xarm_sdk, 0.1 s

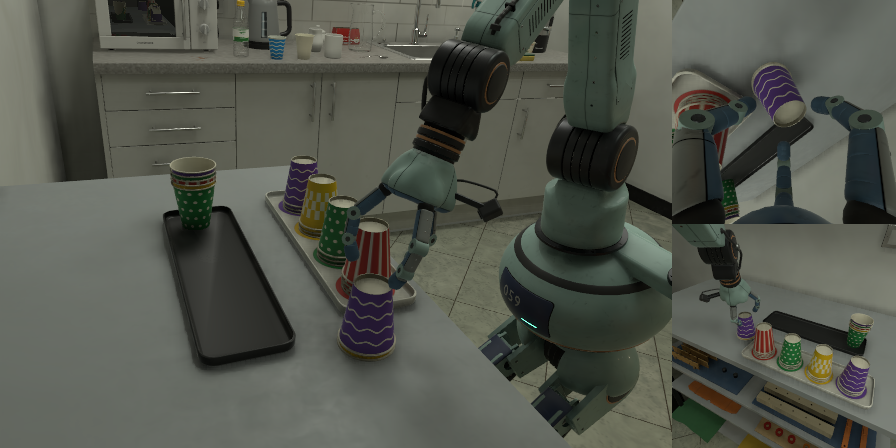R 452 159 963, 39 12 -91, 87 29 41, 70, tips 0 -44 146, 37 21 146, -37 21 146. Base. Camera 756 667 1306, -37 -82 -44, -92 38 7
arm.set_servo_cartesian([452.3, 158.7, 962.6, 155.9, 0.6, 108.4])
arm.set_gripper_position(420)
arm.move_thumb(0.0, -43.6, 146.1)
arm.move_index(37.1, 21.3, 146.4)
arm.move_middle(-37.2, 21.3, 146.4)
base.move(0.0, 0.0, 0.0)

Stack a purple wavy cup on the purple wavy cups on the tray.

arm.set_servo_cartesian([451.8, 158.3, 957.7, 155.9, 0.5, 108.4])
arm.set_gripper_position(422)
arm.move_thumb(0.0, -43.8, 146.1)
arm.move_index(37.4, 21.4, 146.5)
arm.move_middle(-37.5, 21.4, 146.4)
base.move(-0.1, 0.0, 0.0)
